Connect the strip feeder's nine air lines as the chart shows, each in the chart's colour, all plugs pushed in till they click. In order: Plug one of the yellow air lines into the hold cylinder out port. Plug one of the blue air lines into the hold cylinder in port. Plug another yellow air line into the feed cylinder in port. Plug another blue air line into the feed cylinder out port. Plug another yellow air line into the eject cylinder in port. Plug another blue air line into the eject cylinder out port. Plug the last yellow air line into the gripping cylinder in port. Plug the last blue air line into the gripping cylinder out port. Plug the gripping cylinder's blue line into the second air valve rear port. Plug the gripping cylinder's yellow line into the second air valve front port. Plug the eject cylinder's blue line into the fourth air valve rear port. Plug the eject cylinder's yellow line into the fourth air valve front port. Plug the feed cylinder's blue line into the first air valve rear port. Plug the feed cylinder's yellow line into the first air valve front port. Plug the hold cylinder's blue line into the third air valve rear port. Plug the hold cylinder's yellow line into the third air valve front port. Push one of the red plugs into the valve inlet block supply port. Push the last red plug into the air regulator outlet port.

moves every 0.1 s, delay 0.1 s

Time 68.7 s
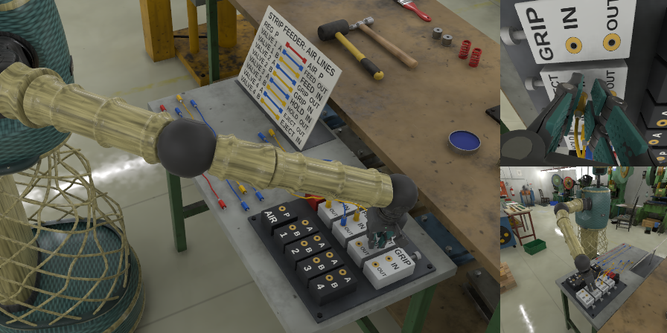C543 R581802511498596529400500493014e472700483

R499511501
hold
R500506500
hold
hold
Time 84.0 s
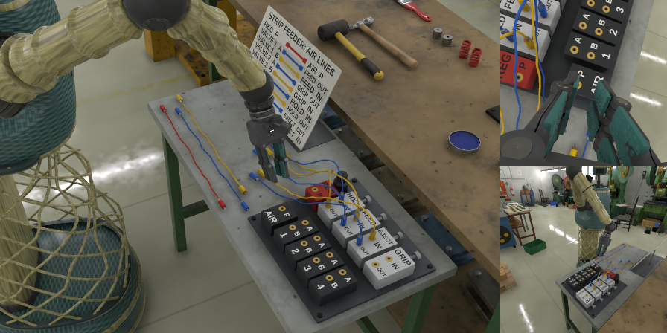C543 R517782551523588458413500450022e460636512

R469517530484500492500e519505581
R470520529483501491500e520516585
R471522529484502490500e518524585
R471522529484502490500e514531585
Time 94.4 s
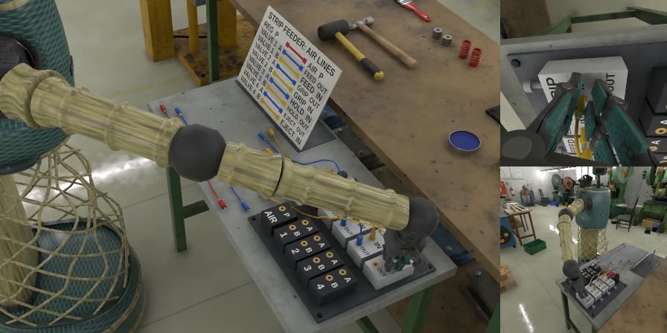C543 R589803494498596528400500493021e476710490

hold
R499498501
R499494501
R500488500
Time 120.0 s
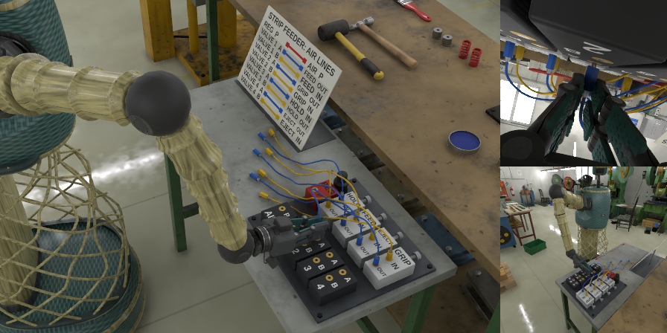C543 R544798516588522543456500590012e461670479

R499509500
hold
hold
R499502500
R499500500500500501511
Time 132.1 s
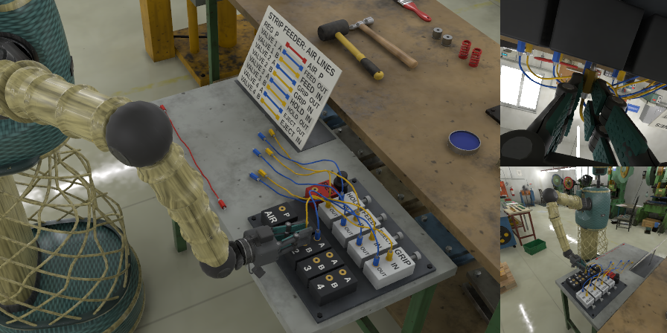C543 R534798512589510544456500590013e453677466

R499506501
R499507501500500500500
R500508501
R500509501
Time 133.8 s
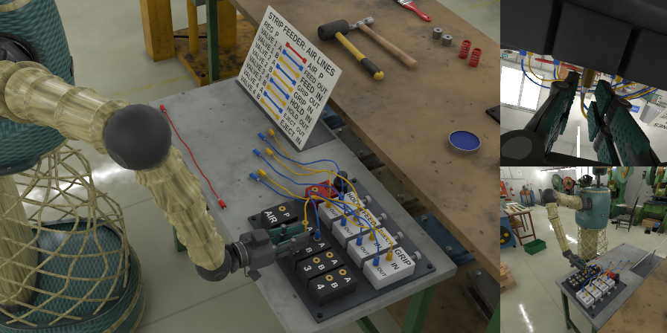C543 R531799510589512543456499590023e452676465

R492477501500501514500
R496473504499502517500
R499472507499502519500
R499472506500502520500
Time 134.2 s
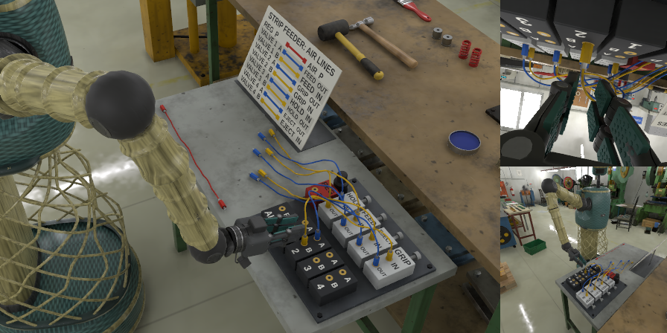C543 R527790510586529543458490590023e446658468

R499472506500502520500
R500472506500502520500
R500473507499502520500
R500476510499503520500
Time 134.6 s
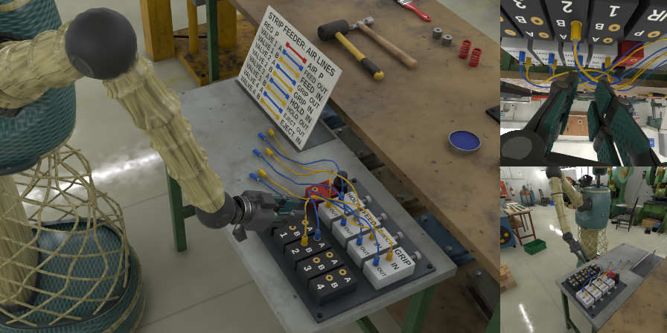C543 R527778513575552541465478591023e439636479

R499478513499504520500
R496484519498506518500
R493489526497508517500
R490494534496510517500
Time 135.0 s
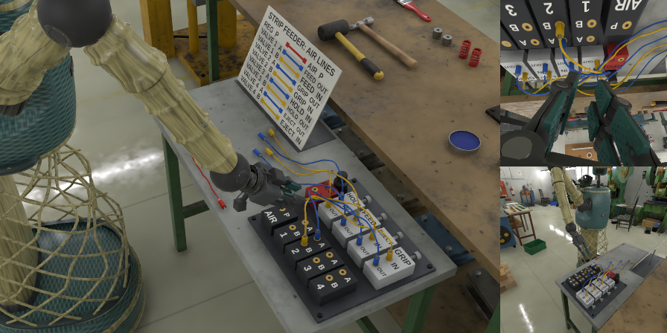C543 R526769519560571536478471593023e431625484

R489496537496511516500
R487499539496511516500
R487500538496511516500
R488502538497512515500
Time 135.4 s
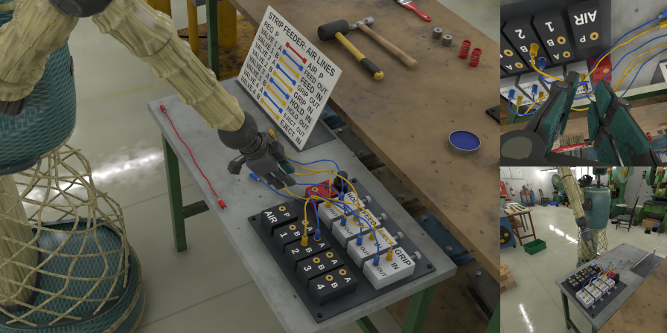C543 R521768534545586524500473596023e433618495

R489505539497512515500e518500526
R491513541497512514500e524505532
R493520541497513513500e530508540
R494528541497515513500
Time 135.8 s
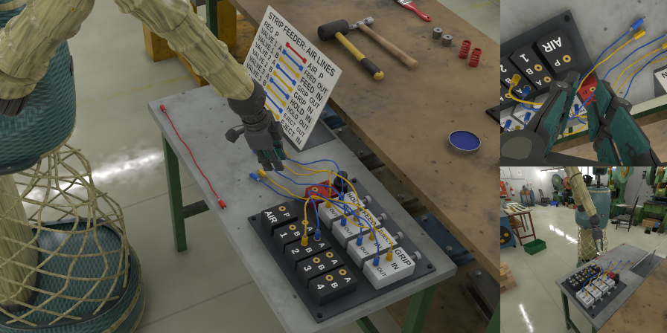C543 R517770551528595512523481595023e440618508

R495532542498515512500
R495535542498515511500
R496535539498515510500e532527540
R496537531499514509500
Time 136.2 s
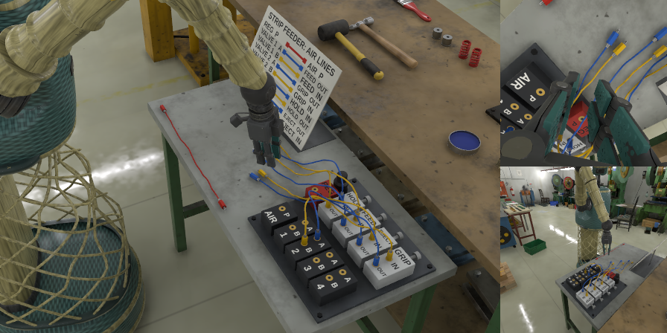C543 R515784569512599504547491588023e455625529

R497539522500513508500
R498537512500511505500
R498533505500509503500
R498524501500507501500
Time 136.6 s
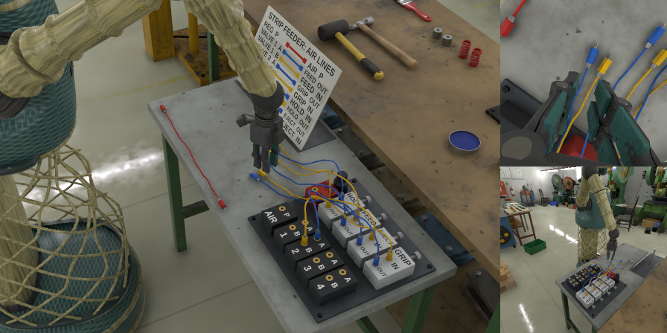C543 R514801579500600501564499577023e467638541

R500514499501504500500
R500505499
R500501500500500500500
hold
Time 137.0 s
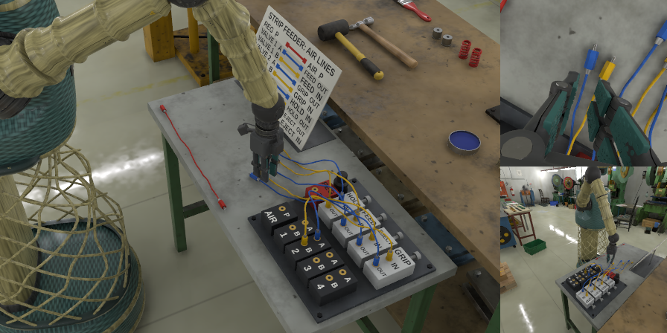C543 R513808579499600502569500572023e471643544

hold
R499500500
hold
R499500499
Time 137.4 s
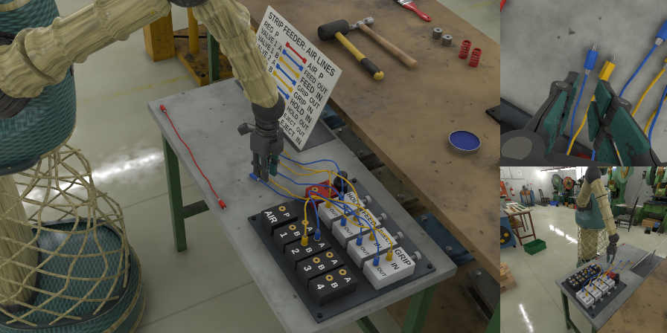C543 R513808579499600501569500572023e471643544

hold
R500500499
hold
hold
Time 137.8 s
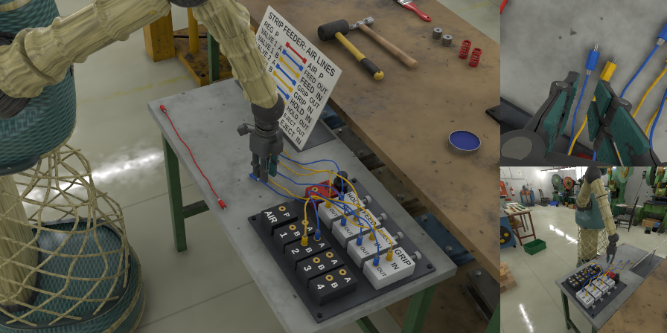C543 R513808579499600501569500572023e471643544

hold
R498502501
R496506502
R493511504500499500500e505507504
R492514505e506509506
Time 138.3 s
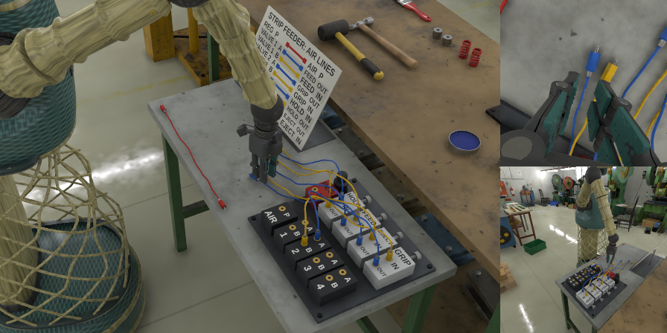C543 R512809579499600501569500572023e471643545

R494514504500499500500e505508508
R496512503e504507508
R498508502e503506504
R499505500e502504502
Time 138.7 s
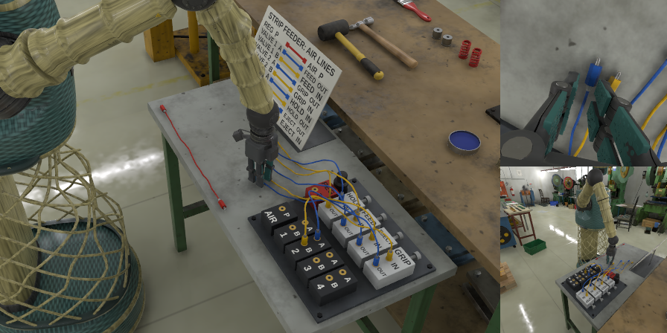C543 R510815581499600501568500573023e474647548

R499502498e501501501
R497501497
R497501497
R497501497
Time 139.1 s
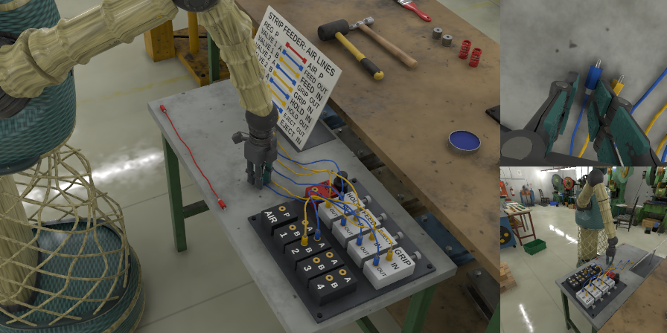C543 R509816580499600502568500573023e474648548

R499501499
R500501501
R501502502
R501503502
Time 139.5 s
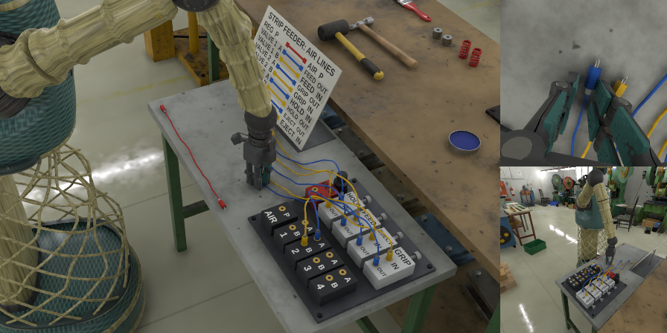C543 R509817580499600502568500573023e474648548

hold
hold
R500500500500500500477
hold
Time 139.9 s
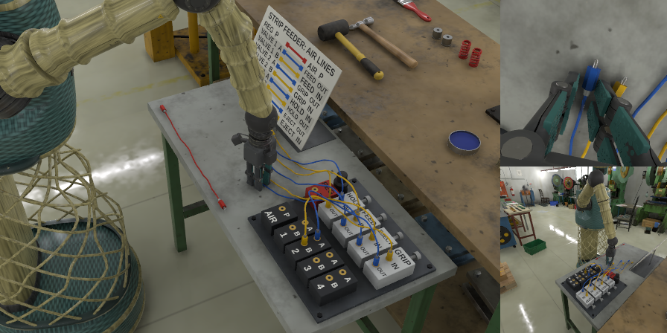C543 R509818580499600501568500573023e474648549

hold
hold
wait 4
R501500501
hold
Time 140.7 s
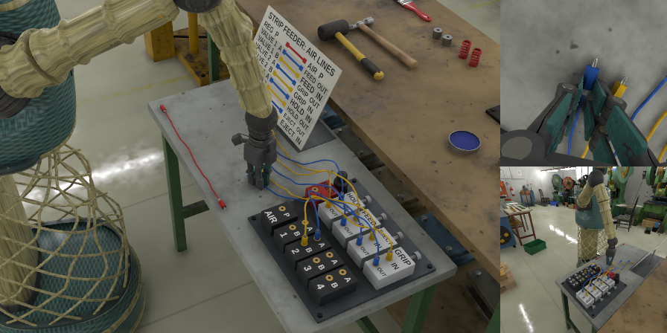C543 R509818580499600501568500573013e475649549

hold
hold
R500496499
R501492498
R504483496500499499500
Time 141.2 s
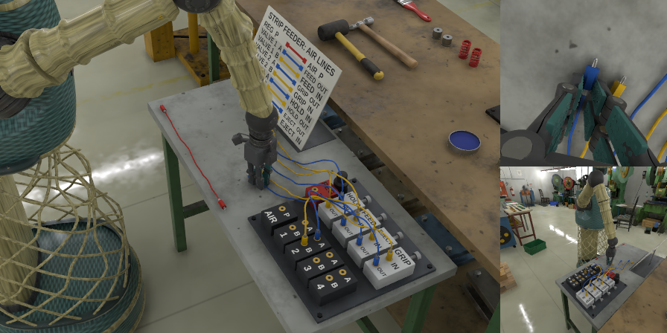C543 R509817580499600501568500573013e474648549

R508475493499497498500
R513467489499495496500
R517462485498493494500
R521458482497491493500e479471488
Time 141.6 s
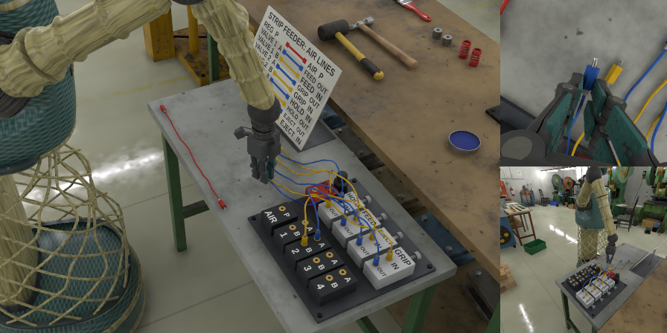C543 R513807577502600501565498576013e470641545

R524456481496489492500e478471487
R525456480496489491500e477472489
R524456479497489490500
R523456480497489490500
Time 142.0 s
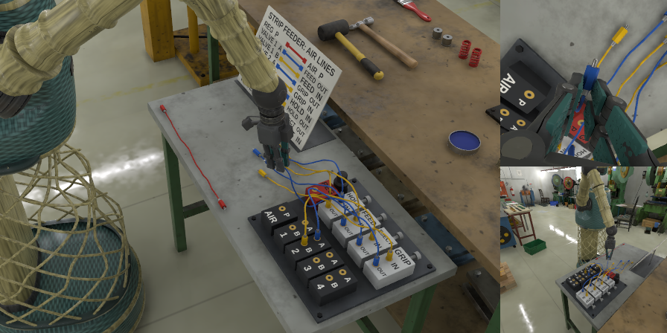C543 R523789568514599497552495585013e460628539

R524456479496489490500
R524456480496489491500e477479484
R523457479496489491500e477482479
R522461476497489490500
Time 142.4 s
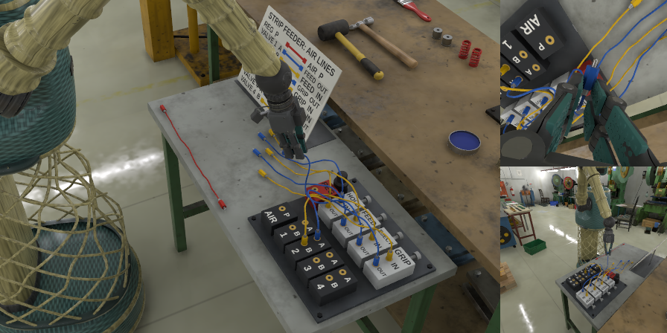C543 R533770560529596496536493593013e450618533

R521467473497488490500
R519477467497488490500
R517487460497489491500
R515496454497489491500e493500482
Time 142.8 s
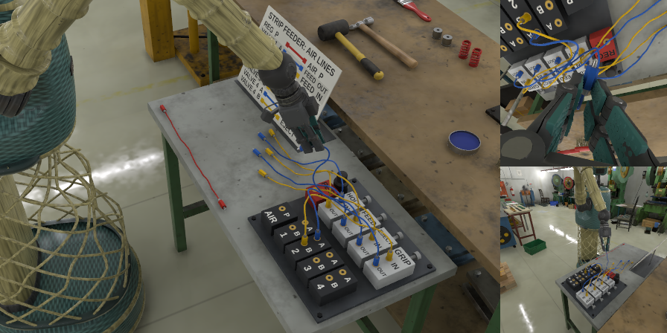C543 R542755547543590498518493598013e441613524

R513500452497488490500e496501486
R512501451498488490500e499502492
R512501452498489491500e503502500
R513502452497488491500e507505503
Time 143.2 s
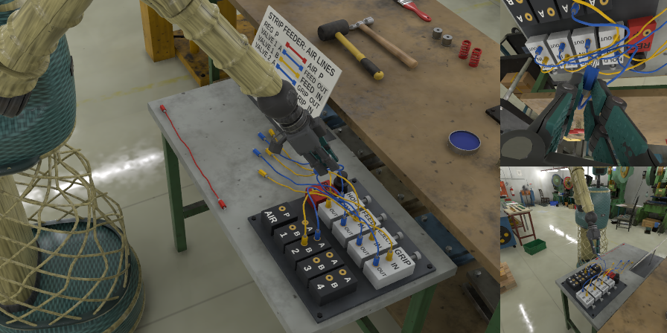C543 R548755527555584504499496600013e439614515

R512504451497488491500e509507502
R511505452498489490500e510511495
R508509455499489489500e511515484
R502518461501490489500
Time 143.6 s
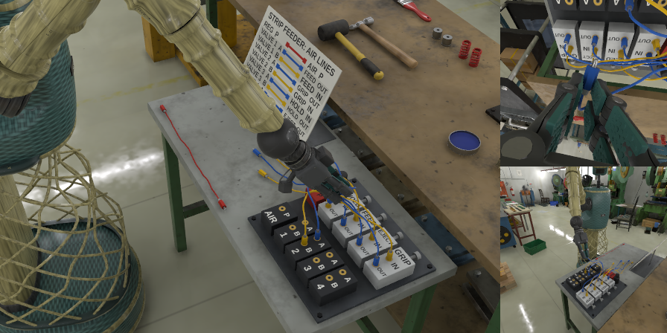C543 R553756506564576512481500598013e442618511

R496528468503490489500
R491538475505491488500
R488543480507491488500
R489544485508492487500
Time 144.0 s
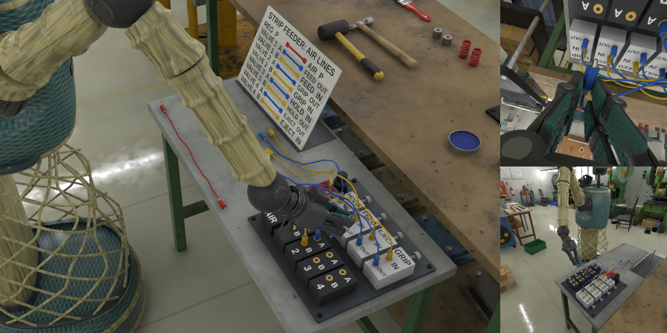C543 R552768491573563525467502594013e447630497

R493541490509493486500
R501534497508495485500
R508528502508497485500
R512522506507499485500e504549471
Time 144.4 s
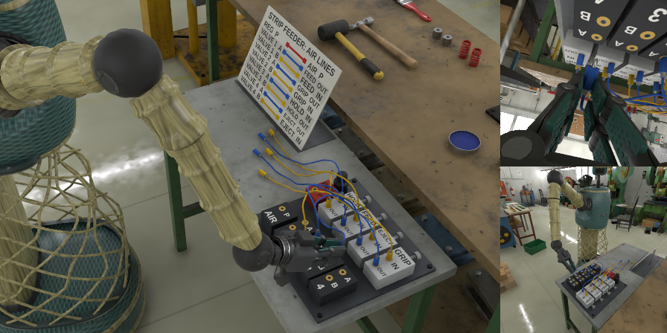C543 R549785486581544539457499590013e450651477

R513516508506499486500
R510510506505500490500
R506505505503500494500
R503501505
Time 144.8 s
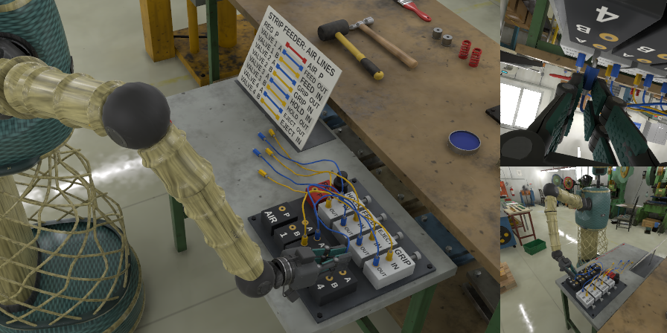C543 R554793487587524543456500590013e453670468

hold
hold
hold
R500503502503500495500
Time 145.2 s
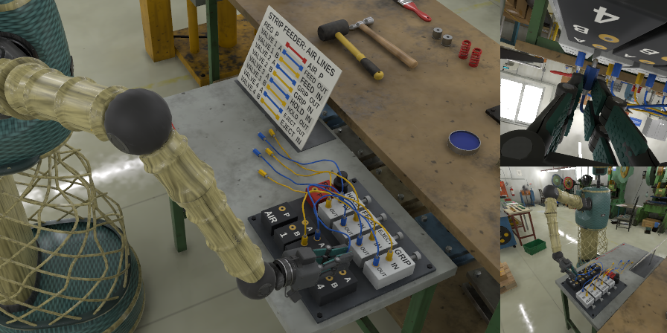C543 R555793489588522543456500590013e453671468

R501506504506500489500
R501507502506500488500
R500507500505500490500
R499506500
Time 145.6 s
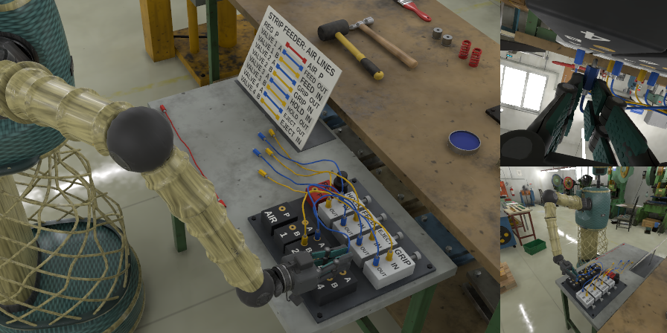C543 R556796489589509544456500590013e454681465

R499505501501500498500
R499504502
R499506502
R499507501
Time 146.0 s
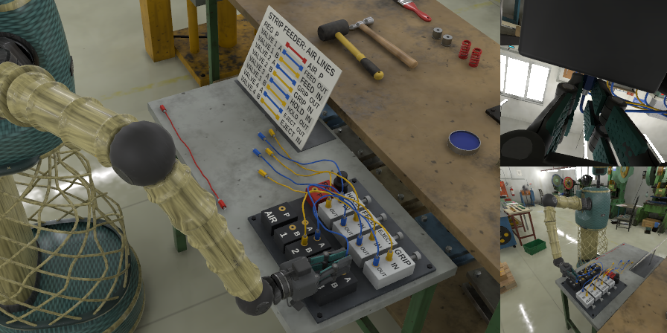C543 R555798489590503544456500590013e454686463

R499508501
R500508501
R500509501
hold
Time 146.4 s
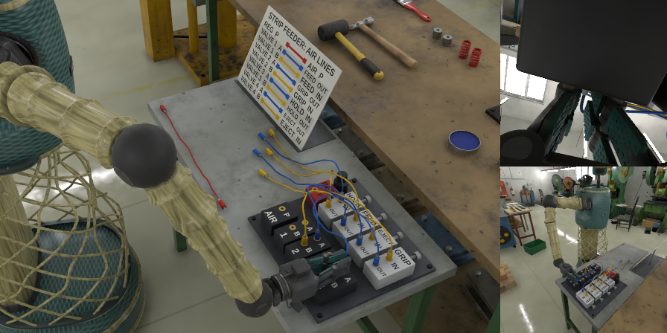C543 R555799489590502544456500590013e455688464

hold
R500502501
R500500501499500502510
R500500502500500502509
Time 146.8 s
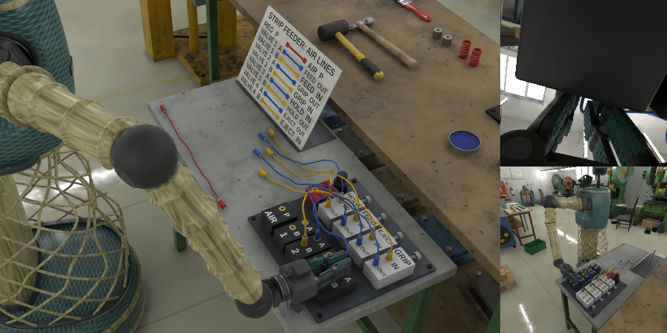C543 R555800489590502544456500590013e455688464

hold
R500498501
R498498499
R495498498
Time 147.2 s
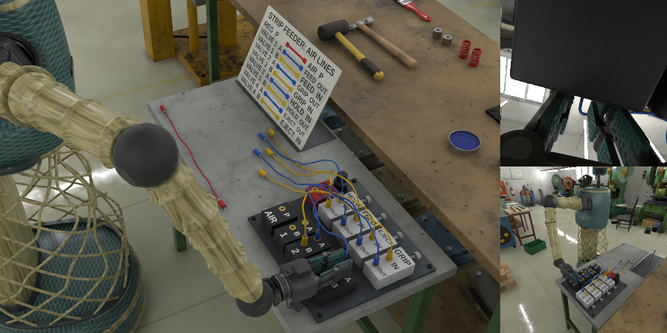C543 R555800489590503544456499590023e455687464

R491497496
R484495493
R478492491e484491486
R476485490499500503500
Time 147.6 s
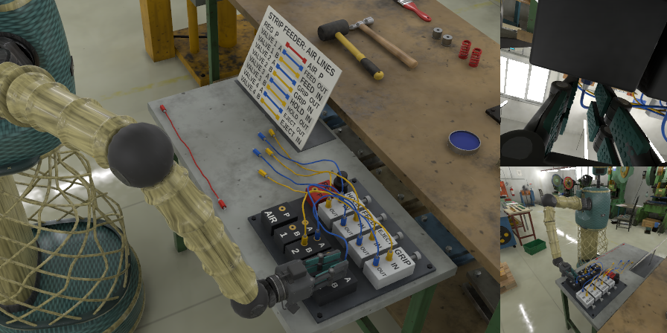C543 R551799487590504544456499590023e452685462

R477479492498501506500
R484471499498502510500e495449516
R490465504497503514500e503435535
R495459507496504516500e499430540
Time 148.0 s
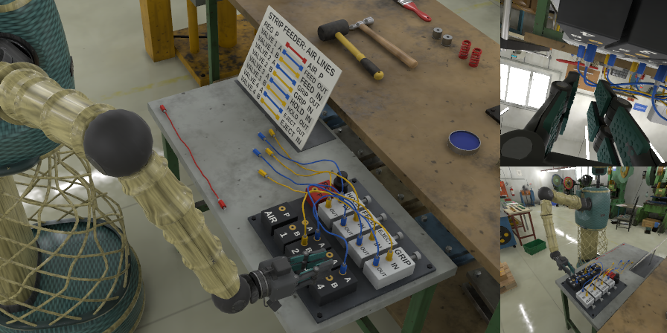C543 R542791484590512542458497591023e446671461

R495457508495505518500e491432539
R496455509495505519500e488434542
R497457509496505519500e487440545
R498461509496505519500e485447545
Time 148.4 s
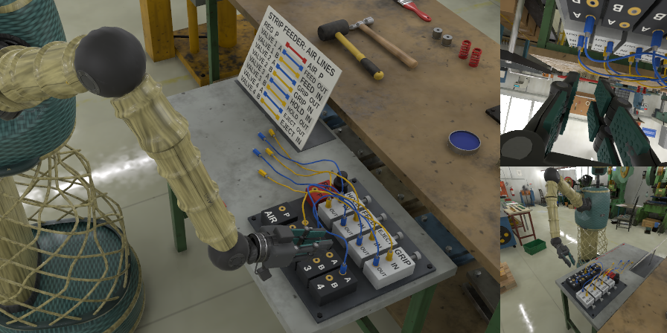C543 R540773486586537535465492593023e443641478

R498463509496505519500e483452544
R496470512498507518500e485458544
R492476522499508517500e487464544
R489484536499510516500e490470545
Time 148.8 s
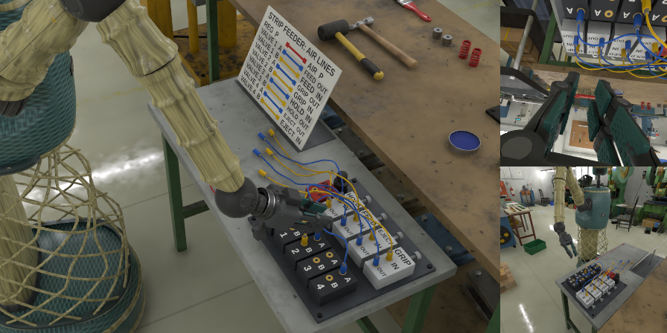C543 R538758491575560527475487596023e436620497

R486490544500512515500e492475544
R483496548501513515500
R482499548502513515500
R482501549502513514500e483492491
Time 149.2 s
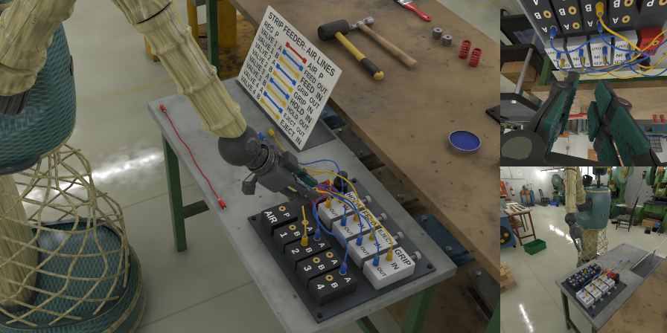C543 R533753508563576516495483598023e432608515

R482500549502513514500e482501464
R481499549502513515500e487507457
R482499548502513514500e496509470
R483503549502512514500
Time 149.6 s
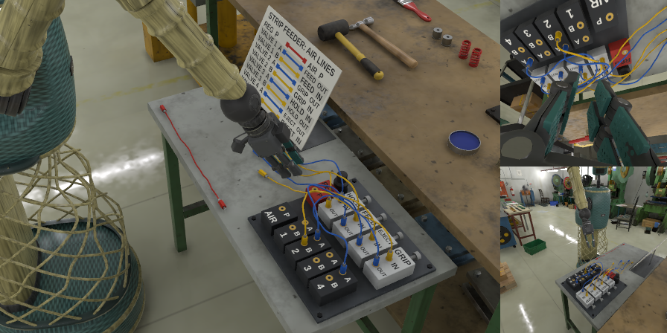C543 R525753529548587507519481596023e426607509

R485507548502512513500
R489516546502511513500
R493525541502511512500e532516519
R498534538502510510500e537521523
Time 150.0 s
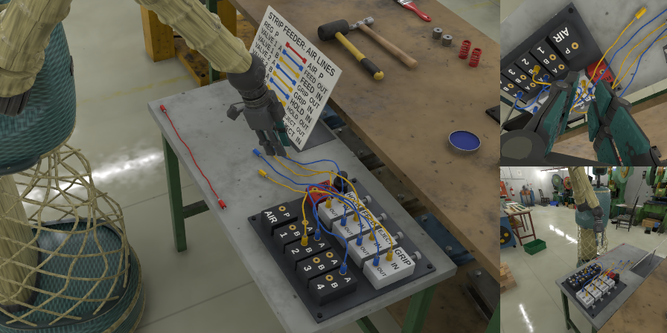C543 R518757549531595502540485591023e432609513

R501539537502509509500
R502541537502509509500
R502541537501509509500
R501541534501509509500e537533525
